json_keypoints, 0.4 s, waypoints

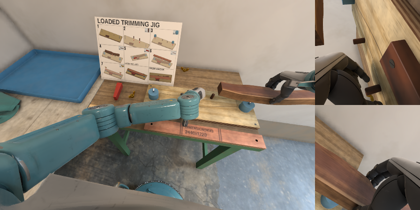R 541 -368 129, 3 -2 -100, 99 -15 3, 48, tips 15 17 124, 24 83 125, 6 76 125. L 589 -71 31, 69 38 -62, -50 86 -3, 29, tips 15 -17 124, 15 -78 125, 6 -44 73. Base. Camera 171 12 488, 57 10 -82, 17 -99 0
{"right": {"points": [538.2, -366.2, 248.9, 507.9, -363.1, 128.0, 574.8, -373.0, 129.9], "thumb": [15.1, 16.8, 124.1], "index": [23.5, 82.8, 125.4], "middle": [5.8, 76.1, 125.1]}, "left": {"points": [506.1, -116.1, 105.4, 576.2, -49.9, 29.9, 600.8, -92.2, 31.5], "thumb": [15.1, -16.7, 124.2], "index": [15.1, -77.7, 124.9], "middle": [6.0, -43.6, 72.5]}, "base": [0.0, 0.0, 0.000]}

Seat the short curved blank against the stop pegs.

{"right": {"points": [537.8, -365.9, 250.9, 515.0, -363.9, 130.1, 567.2, -371.7, 131.7], "thumb": [18.4, 50.7, 114.2], "index": [21.6, 61.4, 122.1], "middle": [6.6, 64.0, 122.1]}, "left": {"points": [505.6, -113.2, 115.5, 575.4, -46.6, 39.9, 600.5, -89.8, 41.6], "thumb": [15.2, -15.8, 124.2], "index": [15.1, -78.1, 124.9], "middle": [5.7, -43.8, 73.2]}, "base": [0.0, -0.1, 0.000]}
